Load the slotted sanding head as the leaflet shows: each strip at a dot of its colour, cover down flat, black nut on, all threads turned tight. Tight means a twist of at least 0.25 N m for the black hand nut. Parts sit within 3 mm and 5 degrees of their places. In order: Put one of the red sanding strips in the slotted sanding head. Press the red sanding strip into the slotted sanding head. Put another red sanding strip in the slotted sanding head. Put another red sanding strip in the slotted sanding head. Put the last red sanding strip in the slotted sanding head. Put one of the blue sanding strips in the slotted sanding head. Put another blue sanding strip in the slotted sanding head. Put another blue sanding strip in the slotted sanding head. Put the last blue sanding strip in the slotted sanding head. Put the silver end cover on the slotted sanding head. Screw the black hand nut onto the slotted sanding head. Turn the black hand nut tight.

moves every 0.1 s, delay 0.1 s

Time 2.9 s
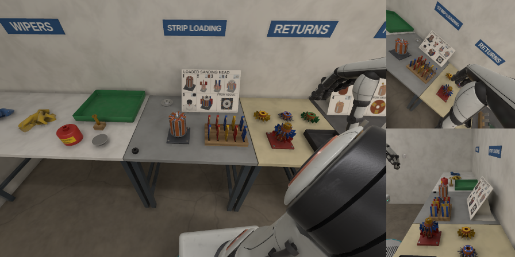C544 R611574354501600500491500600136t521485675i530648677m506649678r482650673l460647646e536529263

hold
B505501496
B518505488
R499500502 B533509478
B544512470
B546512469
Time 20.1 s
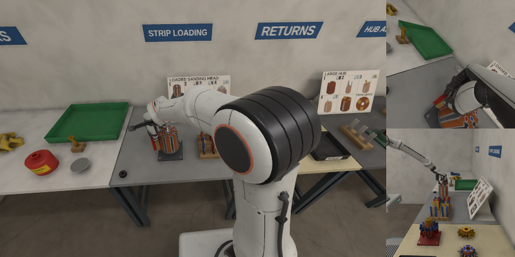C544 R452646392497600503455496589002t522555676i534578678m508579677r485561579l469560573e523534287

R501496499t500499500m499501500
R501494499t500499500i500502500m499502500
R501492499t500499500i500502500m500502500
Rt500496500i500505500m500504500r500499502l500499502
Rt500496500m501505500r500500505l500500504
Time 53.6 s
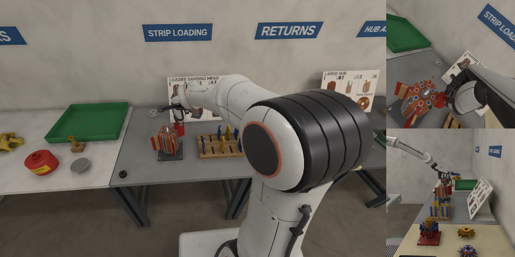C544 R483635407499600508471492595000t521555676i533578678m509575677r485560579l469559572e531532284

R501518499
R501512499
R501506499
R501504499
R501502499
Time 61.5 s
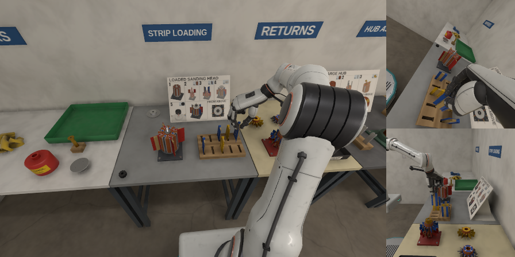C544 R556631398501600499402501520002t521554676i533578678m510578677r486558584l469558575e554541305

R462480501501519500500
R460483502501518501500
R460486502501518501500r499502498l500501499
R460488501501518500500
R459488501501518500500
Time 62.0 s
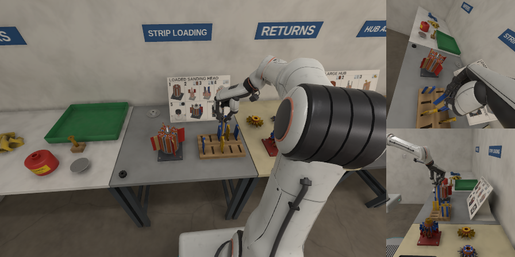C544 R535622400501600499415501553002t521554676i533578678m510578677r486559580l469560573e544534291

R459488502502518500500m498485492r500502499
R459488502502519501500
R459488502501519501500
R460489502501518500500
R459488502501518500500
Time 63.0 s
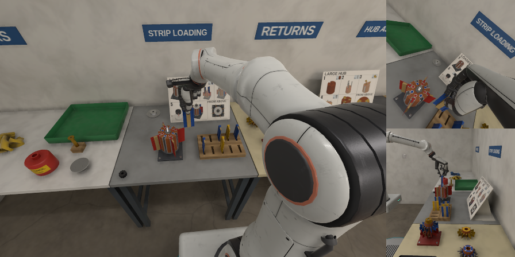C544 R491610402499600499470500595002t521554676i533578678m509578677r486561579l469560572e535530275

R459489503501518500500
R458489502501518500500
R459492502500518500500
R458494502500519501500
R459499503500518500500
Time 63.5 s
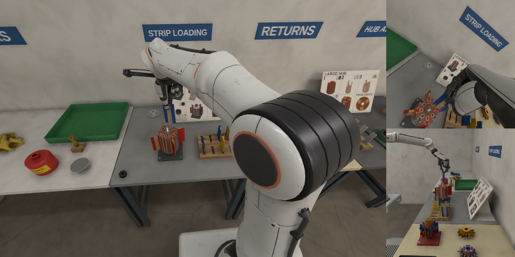C544 R468604404499600500504500600002t521554676i533578678m509578677r486561579l469560572e528531281

R461504502500517500500
R468515501500514500500
R478523501500509500500
R489523500500504500500t503532487i497483493
R497517499500501501500
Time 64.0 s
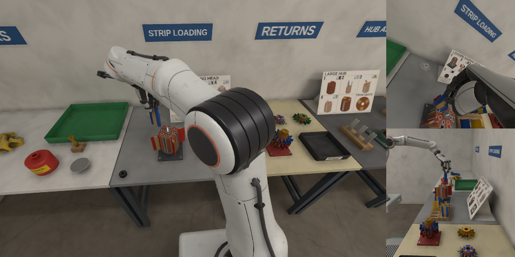C544 R451611405499600501530500595002t521554676i533578678m509578677r486561579l469560572e514537292

R501509499
hold
hold
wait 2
R502499499
R503499499
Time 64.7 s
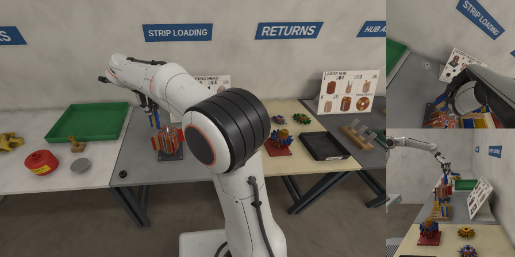C544 R450615405498600501530500595002t521554676i533578678m509578677r486561579l469560572e513538293

R503498499
hold
hold
hold
R502502502
R502505504
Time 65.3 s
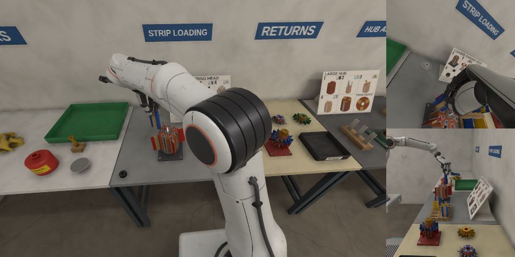C544 R451615406498600501530500595002t521554676i533578678m509578677r486561579l469560572e513538293

R502507503
R501506500
R501506499
R501505499
R501503499
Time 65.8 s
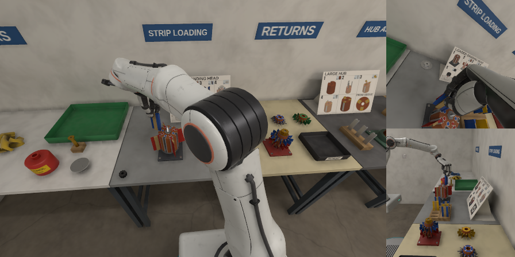C544 R451619407498600500530500595002t521555676i533578678m509578677r486561579l469560572e513539295

hold
hold
hold
R501505495503500500500
R501512492506500499500
R501520494
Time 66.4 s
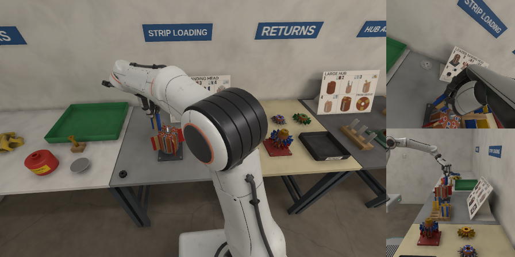C544 R451621406498600502530499595002t521555676i533578678m509578677r486561579l469560572e513538294

R501525498
R501531499
R501532499500499500500
R502530499
R502524499
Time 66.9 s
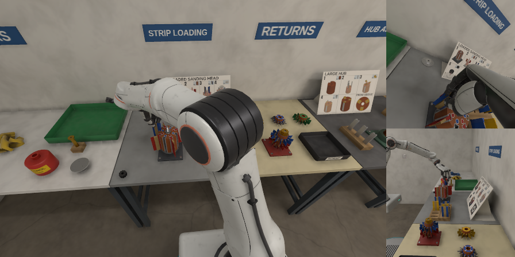C544 R451636405499600505529495595002t521555676i533578678m509578677r486561579l469560572e511539295

R502518498
R501511499
R501507499
R501503499
R501501499
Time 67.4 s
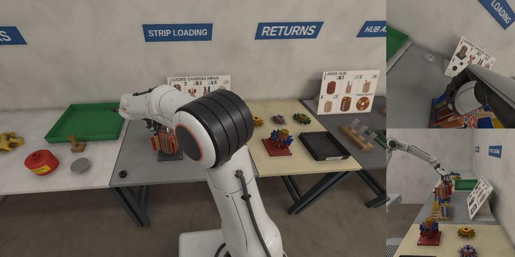C544 R451645405499600505529495596002t521554676i533578678m509578677r486561579l469560572e509541297

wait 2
R502500499t501516495i499491497m499492497
R502499499t501500500i500499500m500499500
R502498499t500499500i500501500m500501500
R501497499t500499500i499502500m500502500
R501494499t500499499i499502499m500502499
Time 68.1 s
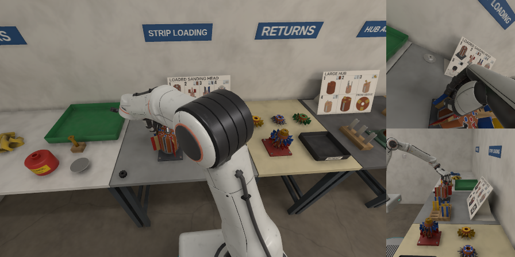C544 R451645405499600505529495596006t521552676i534579678m509580678r486561579l469560572e509541297

R501492499t500498499i500503499m500503499
Rt500497500i500503500m500503500
Ri500504500r500499501l500499501
Rm500502501r500498506l501497504
Ri501502500r500498505l502495506
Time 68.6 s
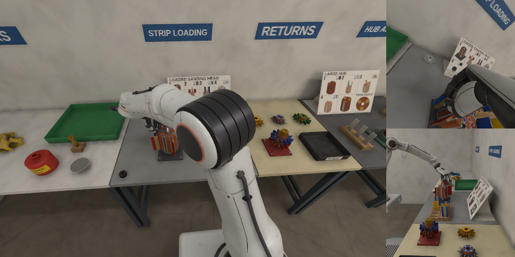C544 R451643405499600505529495596014t521549676i533584678m509583677r486560580l468559573e510541297

R501497499t500499500r500498509l501498505
R501487499m500501500r500500506
R504477499500501500500r500500505l500500502
R514471501500507500500r500500503l500500502
R525471503500513500500r500500503l500500502
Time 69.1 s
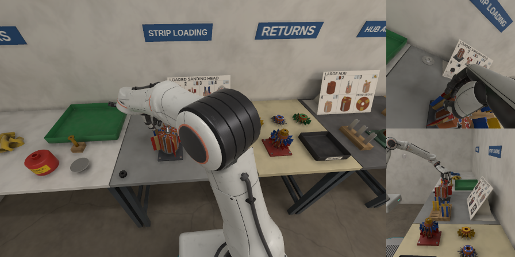C544 R452637405499600506531495595016t521548676i534585678m509585678r486558590l469556580e511540295

R535479504499516500500r500499502l501500502
R541488505499518500500r500499502l501500502
R545495506499519500500l501500502
R546499506499520499500l500500503
R546502505499520499500
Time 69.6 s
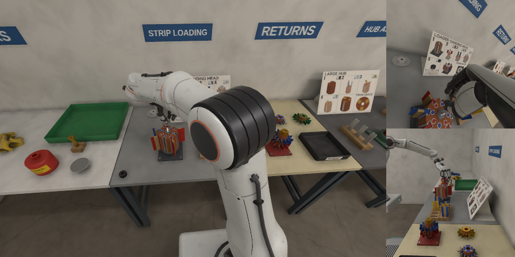C544 R472629408499600505559497580016t521548676i534585678m509585678r486557594l470556583e515538295

R545504505499519499500
R546504505499520499500
R546505506499520499500
R546505506499519499500
R546505505499519499500
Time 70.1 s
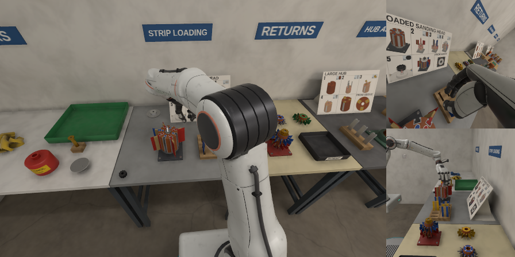C544 R496631412500600503584498554016t521548676i534585678m509585678r486557594l469556585e518539300

R546505505499520499500
R545505505499520500500
R546506505499520500500
R545507505499519500500
R543509505500519499500
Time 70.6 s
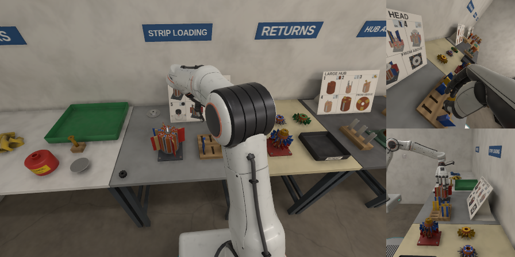C544 R520635415500600501598500520016t521548676i534585678m509585678r486557594l469556585e521543308

R543512505500519499500
R539516504499516500500
R533520503499512500500
R519520501500507499500
R507517500
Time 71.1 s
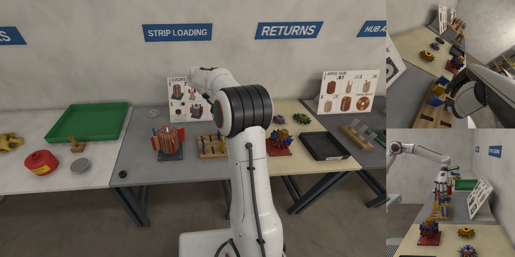C544 R540643417500600500600500491016t521548676i534585678m509585678r486557594l469556585e526549318

R501508499
R500502499
hold
hold
hold
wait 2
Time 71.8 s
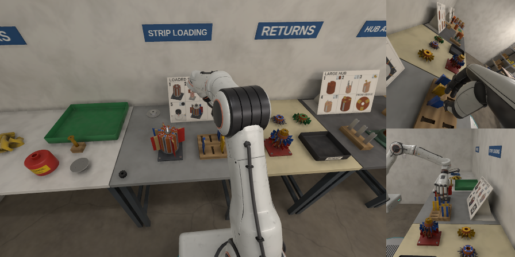C544 R540647418501600500600499490016t521548676i534585678m509585678r486557594l469556585e526550320

R500499499
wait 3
R500506499
R500512499
R500517499
R501516499
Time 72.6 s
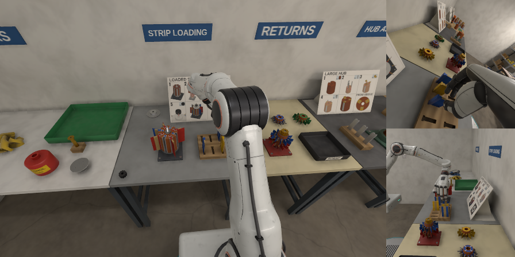C544 R540650418501600500600499490016t521548676i534585678m509585678r486557594l469556585e526551320

R501514499
R501509499
hold
R500500499
hold
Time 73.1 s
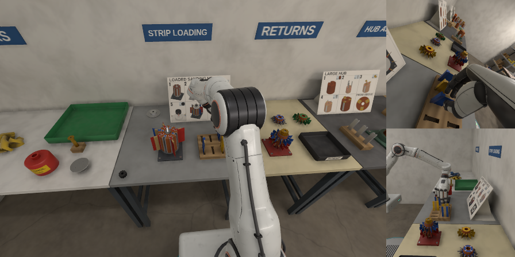C544 R540656418501600500600499490016t521548676i534585678m509585678r486557594l469556585e526552322

hold
R501500499t500501500i500498500m500497500
Rt500503500i500496500m500495500
R501500499i500496500
Rt500503500i500496500m500495500
Rt500503500i500496500m500495500
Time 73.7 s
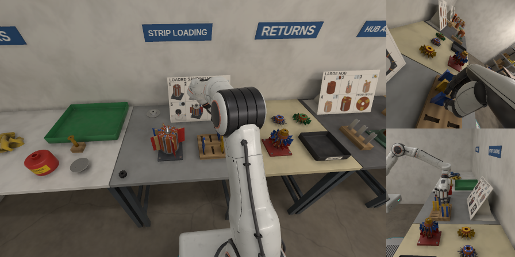C544 R540656418501600500600499490009t521550676i534581678m509581678r486557594l469556585e526552322

Ri500496500m500495500
Rt500503500i500495500m500495500
R500495499t500499500i500497500
R500486499t501507498i499498499m500497498r500500499l501500499
R499475499500498500500t502517494i498494497m499494496r500500496l501500496
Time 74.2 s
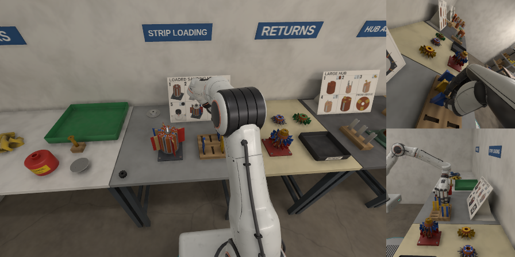C544 R540655418501600500600499490004t521551677i534577678m509575678r486557594l469556585e526552322

R495466497500493500500t503526490i497490495m499491494
R489465494500488500500t502523492r500500496l501501496
R482467491500485499500i497488495m499490495r500500496l501501496
R477471489500483499500r500500496
R474474488500482499500r500501496l500501497
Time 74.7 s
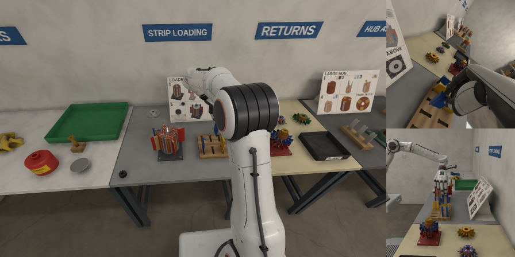C544 R534638415501600501600498510000t521555676i534578678m509574677r486557587l470557579e526545312

R472477487500481499500r500501496l500501497
R471480487500482499500
R470481486500482500500r499501496l500501497
R469481485500482500500
R469482485500482500500
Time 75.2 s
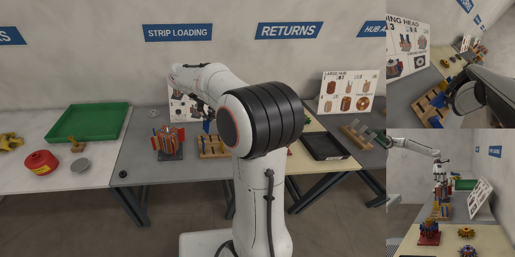C544 R518627408503600501590496543000t521555676i533578678m508574677r486558582l470558574e525537297

R469483485500482500500r500502498l500501499
R469483485500482500500
R469483485500482500500
R469484485500482500500
R469485485500481500500
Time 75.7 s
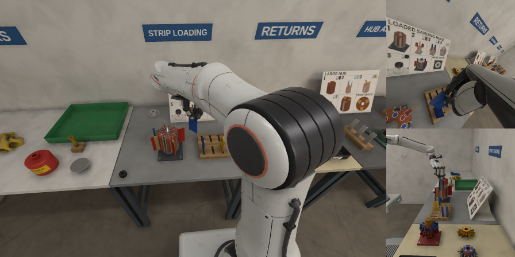C544 R500618401505600503570494571000t521555676i533578678m508574677r486560580l469560573e526532285

R469486486501483500500
R470489486501486501500
R476495489500490501500
R487503493500495501500
R496509497
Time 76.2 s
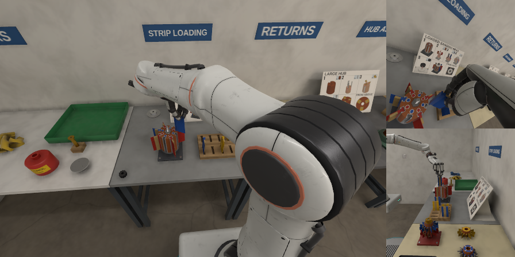C544 R485613394505600505549493587000t521555676i533578678m508574677r486560580l469560573e529531277

hold
hold
R501499499
hold
R501499500500498501500
R502497500500493501500
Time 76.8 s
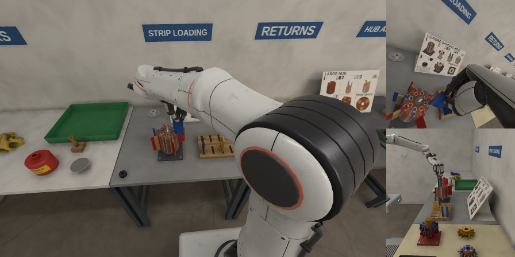C544 R484615394504600505549493587000t521555676i533578678m508574677r486560580l469560573e528531277

R504497500500491501500
R503499499t501521492m500491495r499501499
R502501499
R500501499
hold
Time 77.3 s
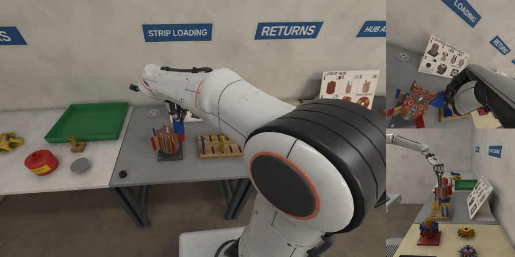C544 R485615394502600505541494591000t521555676i533578678m509574677r486560579l469560573e530530275

hold
hold
R502502500
R503504500
R503506500
R502506500
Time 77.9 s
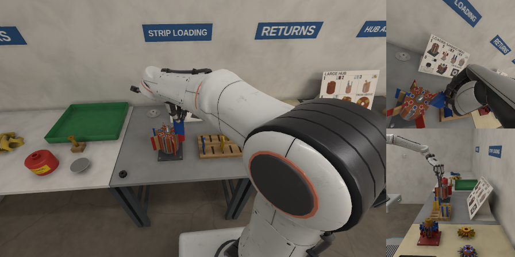C544 R485617394502600505541494591000t521555676i533578678m509574677r485560579l469560573e530530275

R501506499
R501505499
R501503499
hold
hold
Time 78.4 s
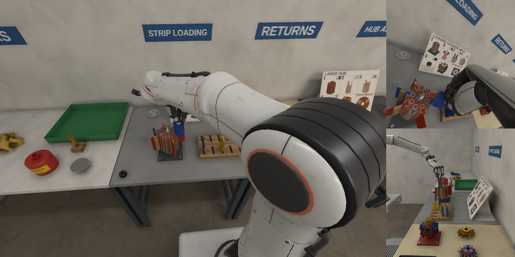C544 R485620394502600506541494591000t521555676i533578678m509574677r485560579l469560573e530530276

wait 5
R501506499500501500500
R501513499500502500500
R501521499
R501525499
R501531499
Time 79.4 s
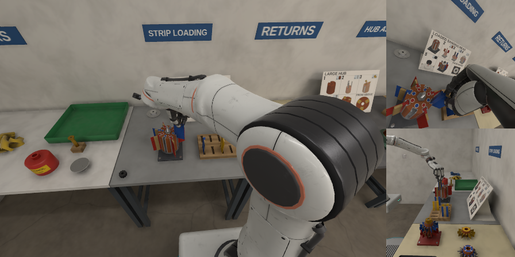C544 R485625394503600505543494590000t521555676i533578678m509574677r485560579l469560573e529531277

R501533499
R501529499
R502524499
R502518499
R502513499
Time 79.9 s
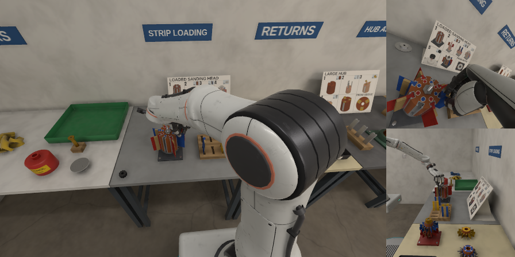C544 R485641394502600505542494590000t521555676i534578678m509574677r485560579l469560573e525532282

R502507499
R502503499
R502501499
hold
hold
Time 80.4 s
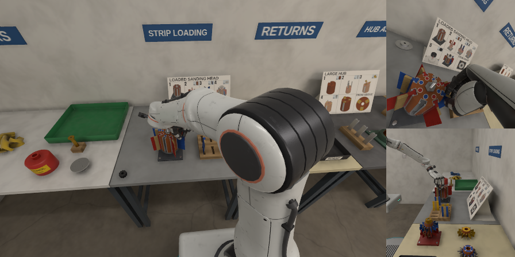C544 R485645394502600506542494590000t521554676i534578678m509575677r485560579l469560573e524533284

R502500499t500511497i499494498m499496498
R502499499t500499500i500499500m500499500
Ri500501500m500501500
Rt500499500i500502500m500502500
Rt500499500i500502500m500502500
Rt500498500i500503500m500503500
Rt500494500i500504500m500508500r500500504l501497503
R501495499t500495500i500504500r500498505l500498504
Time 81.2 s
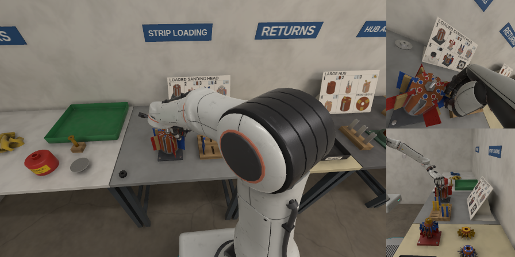C544 R485646394503600505543494590007t522551676i534581678m509578677r485560579l469560573e524533284

R501486499t500498500r500497510l501497508
R503476500500502500500l501499505
R508469502500505500500r500500505
R517470505500508500500t500500501r500500503l500500502
R529478509499513500500r500500503l500500502
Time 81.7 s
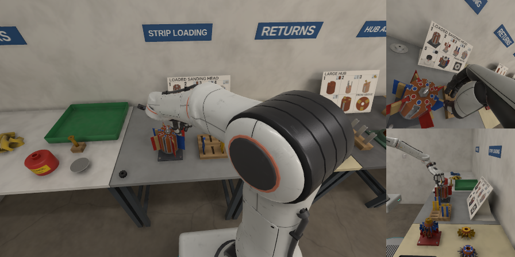C544 R487635395503600506547494588015t522548676i534585678m509585677r486558590l469556580e526532281

R537488511499517500500r500500503l500500502
R541496513499518500500r500500502l501500502
R542500513499518500500
R543503512500518500500l501499502
R543506512500518500500
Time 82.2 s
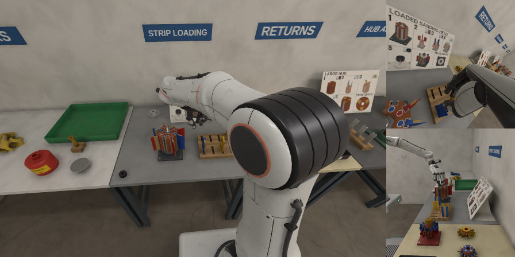C544 R507631401502600503572496569016t521548677i534585678m509585677r486557593l470556584e527532284

R543507512500519500500
R541507513500518500500
R542507513500518500500
R542507512499518499500
R543508512500518499500
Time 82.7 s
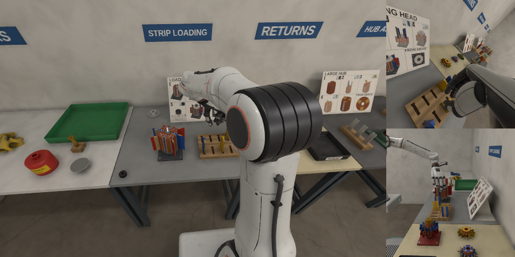C544 R530634408501600501591498541016t521548677i534585678m509585677r486557593l470555585e528535295

R541508512500517500500
R542507512500518500500
R541508512500518500500
R541509512500518500500
R540510511500517500500
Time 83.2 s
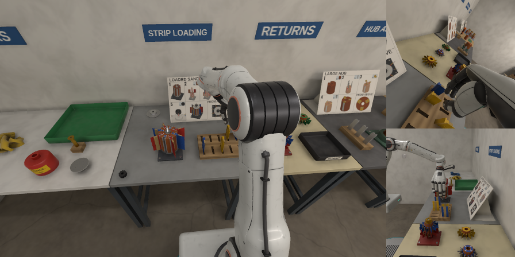C544 R552639415500600500600500508016t521548677i534585678m509585677r486557593l470555585e531542309

R536511510501513500500
R527512507501508499500
R515513503500504499500
R505511501
R501505500
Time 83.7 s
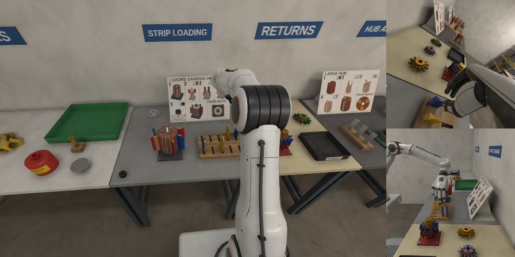C544 R566646420500600500600500490016t521548677i534585678m509585677r486557593l470555585e536549319

R500501499
hold
hold
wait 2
R499499499
hold
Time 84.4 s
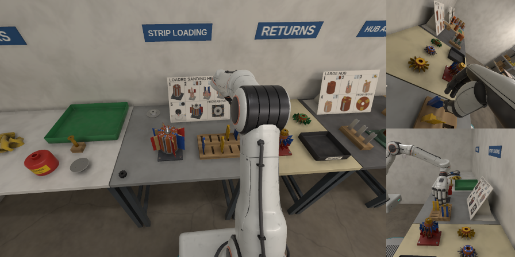C544 R566647420500600500600500491016t521548677i534585678m509585677r486557593l470555585e536549320

hold
hold
R500505498
R500511498
R500516498
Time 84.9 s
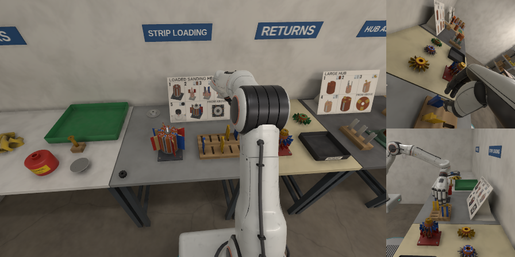C544 R566649420500600500600500490016t521548677i534585678m509585677r486557593l470555585e536550320

R500516499
R501513499
R501509499
hold
hold
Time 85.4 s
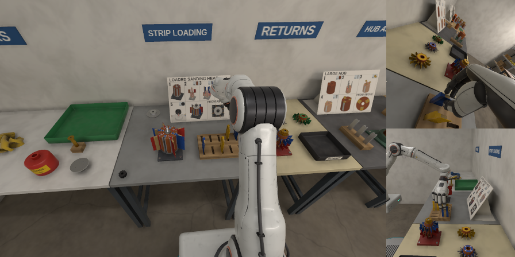C544 R566656419500600500600500490016t521548677i534585678m509585677r486557593l470555585e536551322

hold
hold
R500500499t500504500i500497500m500498501
R500501499t500506500i500495500m500496501
Rt500506500i500495500m500495500
Rt500506500i500495500m500494500
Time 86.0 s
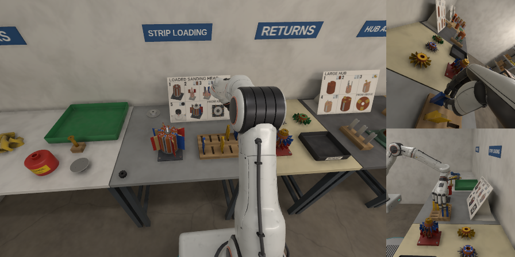C544 R566656419500600500600500491008t522552677i534581678m509582678r486557593l470555585e536552322

Rt500506500i500495500m500494500
Rt500500499i499499500m500494500
R500498499t500507497i499496498m499498498l500500499
R500489499t501517494i498492497m499495496r500500497l500501497
R500477500501499500500t502527491i498488496m499492495r500500496l501501496
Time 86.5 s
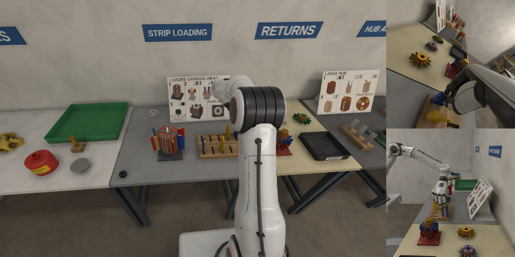C544 R566656419500600500600500491002t521554677i534578678m509576678r486557593l470555584e536551322

R500467499501495500500t503526490i497488495m499490495r500500496l501501496
R500465498500491500500i497486495m499489495r500500496l501501496
R500467499499487500500r500500496l501501497
R500471500499483500500t503524491r500501496l501501497
R499473499500481499500r500501496l500501497
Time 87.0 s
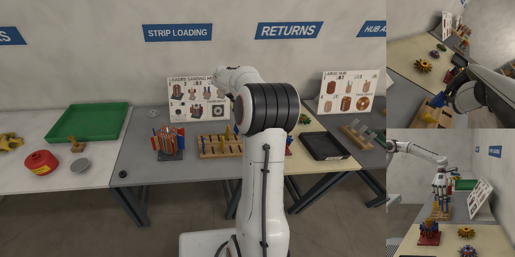C544 R566639420500600500600500507000t521557676i534578679m509576677r486557587l470557578e536545315

R497473498501482499500
R493473498501482500500m499490495r500501496l500501497
R491475499500482500500
R489476499500482500500r500501497l500501497
R486477498501482500500
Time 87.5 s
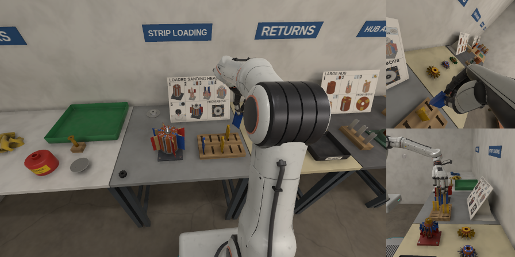C544 R562625420502600500591498541000t521556676i534578679m509576678r486559581l469559574e536538302

R483478498501481500500i496486494r499502498
R481481498501482500500
R480484499501482501500
R478487498500481501500
R476489498501482500500
